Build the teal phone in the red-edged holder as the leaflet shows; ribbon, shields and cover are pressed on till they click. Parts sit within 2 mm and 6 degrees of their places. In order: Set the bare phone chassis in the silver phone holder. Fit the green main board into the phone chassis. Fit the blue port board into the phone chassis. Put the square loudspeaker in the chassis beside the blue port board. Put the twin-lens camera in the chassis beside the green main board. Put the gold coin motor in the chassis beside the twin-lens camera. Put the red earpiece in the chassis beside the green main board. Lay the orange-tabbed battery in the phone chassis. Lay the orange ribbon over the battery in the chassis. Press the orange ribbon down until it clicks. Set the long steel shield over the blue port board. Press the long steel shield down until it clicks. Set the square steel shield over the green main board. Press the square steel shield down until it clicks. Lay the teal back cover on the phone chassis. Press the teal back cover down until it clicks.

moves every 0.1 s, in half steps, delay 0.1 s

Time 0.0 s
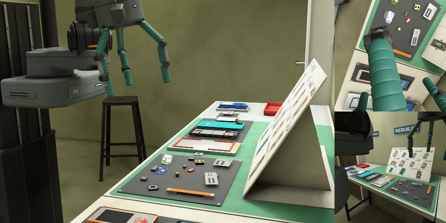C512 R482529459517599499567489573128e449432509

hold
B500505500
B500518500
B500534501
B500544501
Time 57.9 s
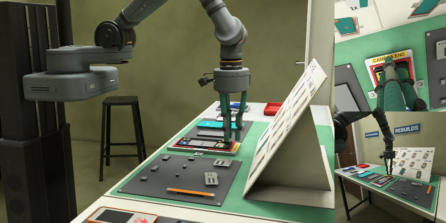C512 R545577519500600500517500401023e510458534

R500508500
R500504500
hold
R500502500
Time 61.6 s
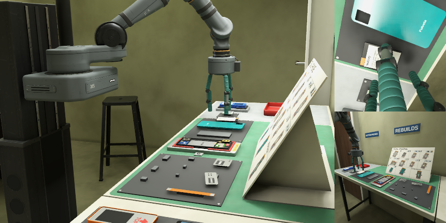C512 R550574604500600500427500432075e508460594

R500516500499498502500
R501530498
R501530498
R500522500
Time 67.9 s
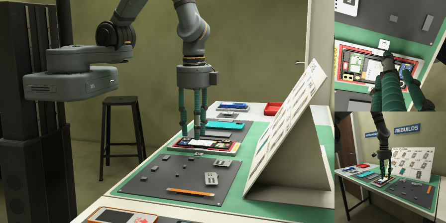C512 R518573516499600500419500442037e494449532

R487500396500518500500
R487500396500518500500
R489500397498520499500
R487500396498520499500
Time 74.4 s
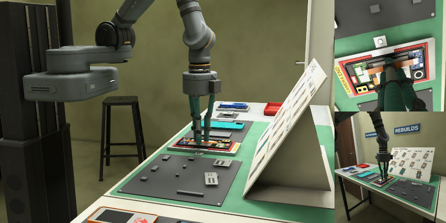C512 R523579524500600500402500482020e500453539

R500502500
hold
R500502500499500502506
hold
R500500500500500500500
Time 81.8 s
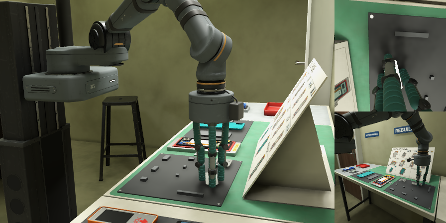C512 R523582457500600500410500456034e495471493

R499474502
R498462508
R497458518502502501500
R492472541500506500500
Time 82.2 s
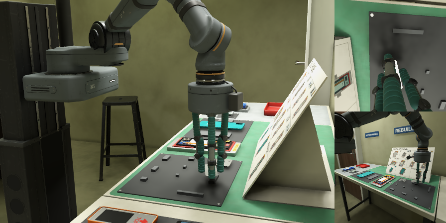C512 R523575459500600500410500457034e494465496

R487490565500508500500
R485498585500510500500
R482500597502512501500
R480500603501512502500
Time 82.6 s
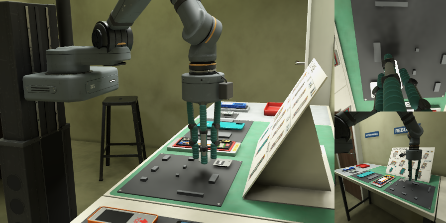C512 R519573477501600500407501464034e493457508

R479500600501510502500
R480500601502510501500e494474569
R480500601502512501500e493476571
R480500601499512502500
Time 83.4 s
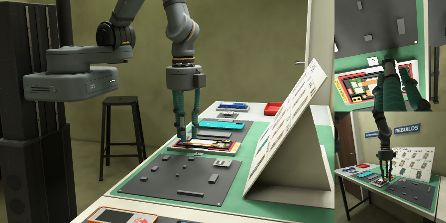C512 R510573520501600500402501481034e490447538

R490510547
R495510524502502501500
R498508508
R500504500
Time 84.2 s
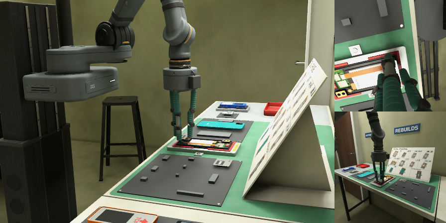C512 R509576527500600500401500483034e492448541

R502516501
R502510501
R500506500
R498504499
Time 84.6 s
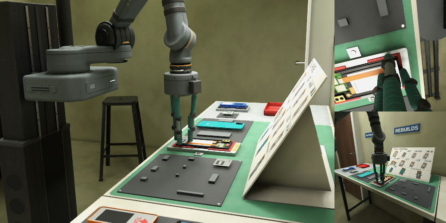C512 R509579527500600501401500484034e493450539

hold
R500500500500500500505
R500500500
hold
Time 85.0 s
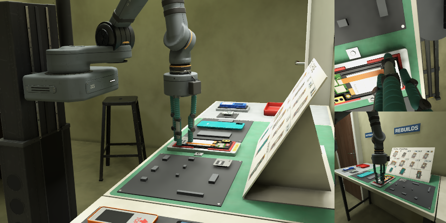C512 R509579527500600501401500484040e493450539

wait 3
R500496500
R500494500
R501494502
R503494505500500500473
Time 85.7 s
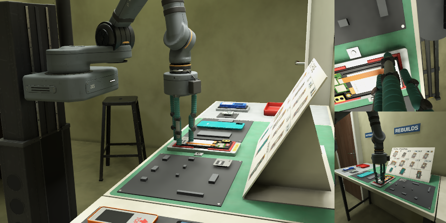C512 R509579527500600501401500484039e493449539

R504496514
R506500521
R507504519
R506506514
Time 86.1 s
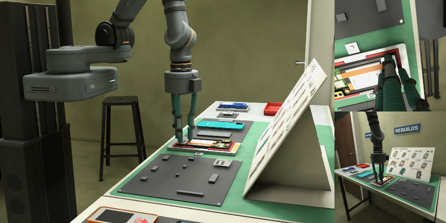C512 R510578530500600501401500484022e494449542

R504510507
R501512502
R500514500
R500518500
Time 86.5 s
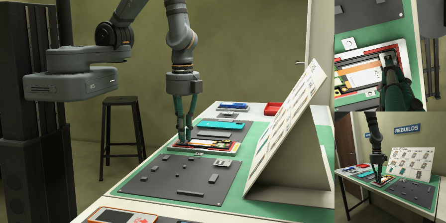C512 R511579531500600501401500484012e495450543

R500522500
R500524500499500502500
hold
hold
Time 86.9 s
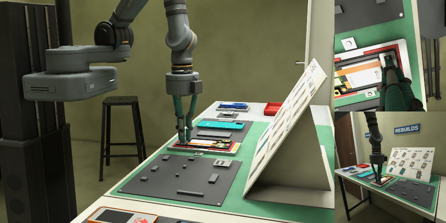C512 R511580531500600500401500484012e495450543

R500518500
R500512500
R500506500
R500502500
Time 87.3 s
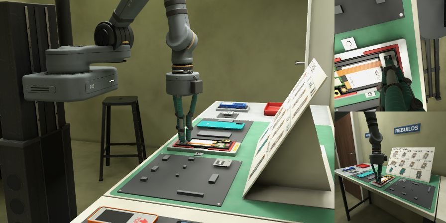C512 R511580531500600500401500484012e495450543

hold
hold
R500490500
R501478498500500500540
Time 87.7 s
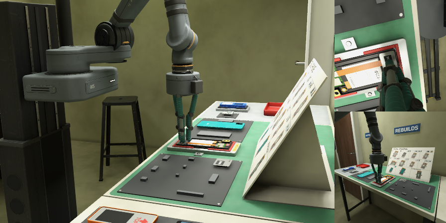C512 R511579531499600500401500484012e494449543

R503472490500500500540
R508472479500500500540
R522484454500500500537
R533496431
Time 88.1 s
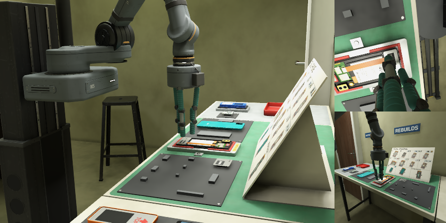C512 R513573526500600500401500484038e492447542

R540500414
R543500404
R544502402
R546502403
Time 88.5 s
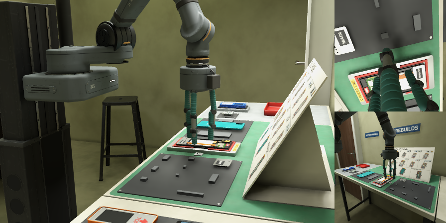C512 R523573506499600501401499484058e497452529

R544500407
R541500412
R531508430
R523514452
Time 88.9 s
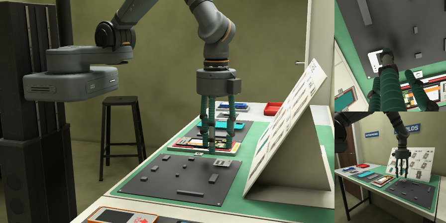C512 R531574487499600501401499484058e501460516

R513516477
R504512493
R501506498
hold
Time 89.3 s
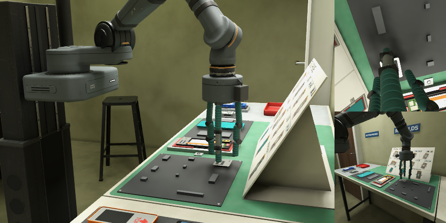C512 R533577484499600501401500484058e502463513

hold
hold
R499514502
R500526500500498500500
R500524500
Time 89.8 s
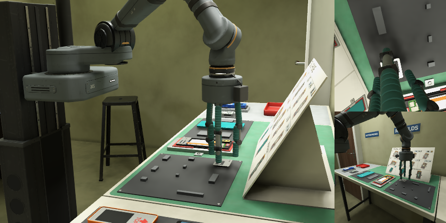C512 R533579484500600500401500484058e503464513

R500514500
R500508500
R500506500
hold
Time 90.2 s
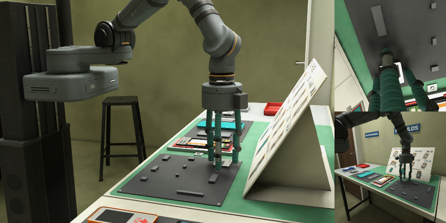C512 R533582484500600500401500483058e503466512

hold
R500500500500500500491
hold
hold
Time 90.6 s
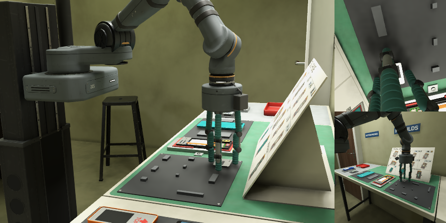C512 R533582484500600500401500483056e503466512

hold
hold
hold
R500486500
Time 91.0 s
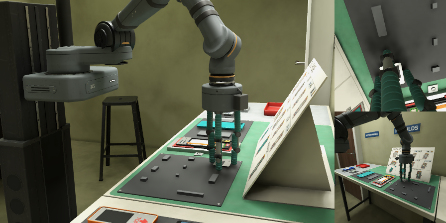C512 R533582484500600500401500483050e503466512

R499472502
R501462511
R503458524
R507474552
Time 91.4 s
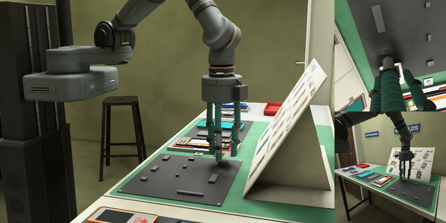C512 R533574487500600500401500483050e501461516

R511492581500500500500
R513500598
R513500602
R510504584
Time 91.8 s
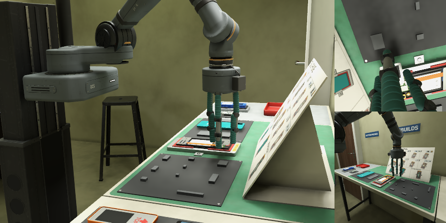C512 R536573507500600500401500483050e503456530

R508508559
R504510530
R502510509
R500506500
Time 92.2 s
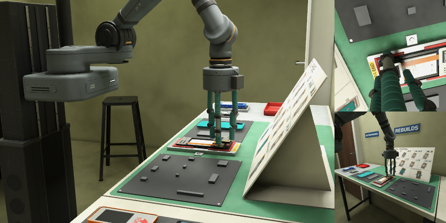C512 R537575515500600500401500483050e504456535

hold
hold
R500510500
R500518500
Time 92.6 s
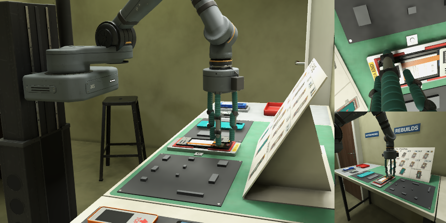C512 R537576515500600500401500483050e505457534

R500516500
R502510501
R500506500
R500504500
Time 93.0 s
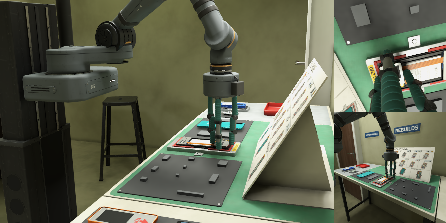C512 R537579515500600500401500483050e506459534

hold
R500500500500500500505
hold
hold
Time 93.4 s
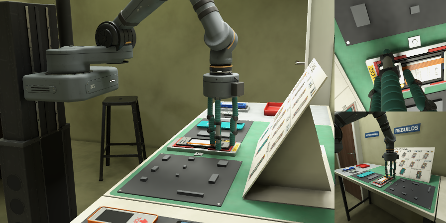C512 R537579515500600500401500483056e506459534

hold
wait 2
R500496500
R500494500
R501494502
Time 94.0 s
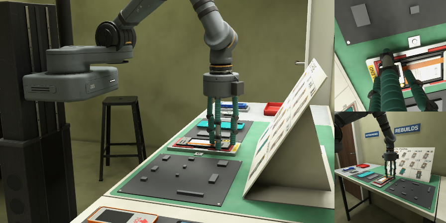C512 R537579515500600500401500483056e506458534

R501496502500500500460
R502498507
R503500511
R505500512
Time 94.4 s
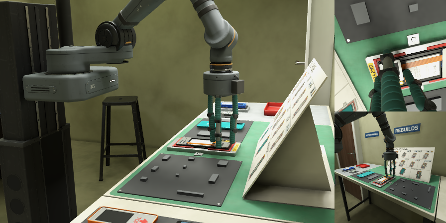C512 R537578516500600500401500483043e506458535

R505500512
R505502510
R503506509
R503510505
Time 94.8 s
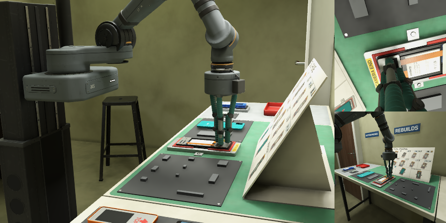C512 R538579518500600500401500483016e507458537

R499512502
R500512500
R500518500
R500522500
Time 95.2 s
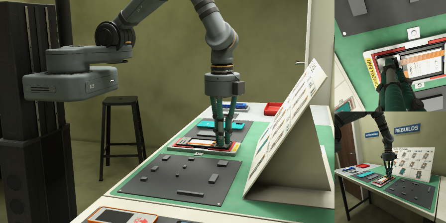C512 R538579519500600500401500483016e507459536

R501524498
hold
R500522500
R500518500
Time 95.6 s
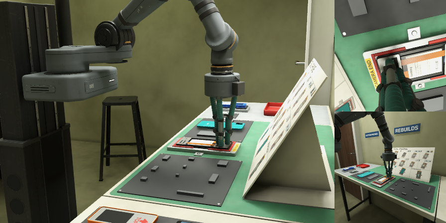C512 R538580519500600500401500483015e508459536

R500512500
R500506500
R500502500
hold
